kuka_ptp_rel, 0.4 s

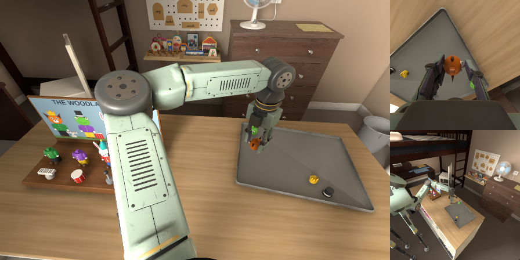R joints -34 109 90 102 72 86 -24, 702 -158 894, 1 -1 -100, 68 73 0, 44. Torso joints 614. Base. Head 5 42. Camera 239 7 1350, 74 6 -67, 9 -100 0

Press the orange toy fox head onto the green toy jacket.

PTP_REL {A1 -17.95, A2 -0.63, A3 -6.81, A4 7.82, A5 -1.05, A6 3.87, A7 -12.88}
GRIP(33.3)
SET_torso({t1 1.3})
